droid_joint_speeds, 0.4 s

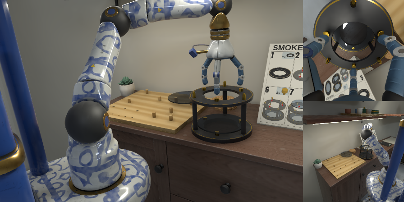R joints 135 -46 93 89 46 89 -73, 516 -53 170, 0 0 -100, 86 52 0, 117, tips 0 -67 147, 58 33 146, -58 33 146. Torso joints 406. Base. Camera -160 -634 431, 53 78 -33, 81 -58 -9

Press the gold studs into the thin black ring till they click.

[-0.01, -0.01, 0.02, 0.04, 0.01, -0.04, -0.02, 0.17, 0.000, 0.000, 0.000, 0.000, 0.000, 0.000, 0.000, 0.000, 0.000, 0.000, 0.000, 0.000, 0.000]
